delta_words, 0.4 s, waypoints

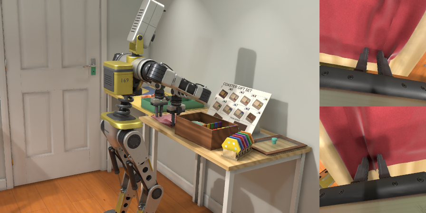R 124 673 2207, 0 100 1, 86 -1 51, 21. L 18 673 2382, 0 100 0, -86 0 -51, 21. Base. Camera 686, 1 25 97, 100 -4 0

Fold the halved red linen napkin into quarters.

R left 4 down 2 tipaway 0 close 12 L left 2 down 4 tipaway 0 close 12 B500500500
